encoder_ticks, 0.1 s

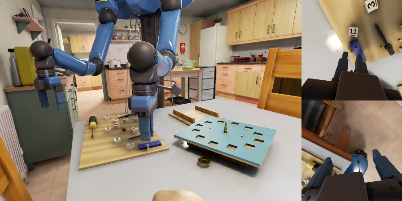R joints -8 28 83 0 -111 7, 590 -149 102, 0 0 -100, 0 -100 0, 94. L joints 9 32 67 0 -100 -90, 617 304 57, 0 0 -100, -99 -15 0, 20. Torso joints 655. Base. Camera 1005 506 267, -88 -42 -24, -42 91 -5
1962,2370,2988,2047,786,2132,94,2154,2417,2816,2046,910,1019,20,655,0,0,2048

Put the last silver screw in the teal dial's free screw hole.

1962,2370,2989,2047,786,2132,94,2154,2417,2805,2046,921,1076,20,655,0,0,2048
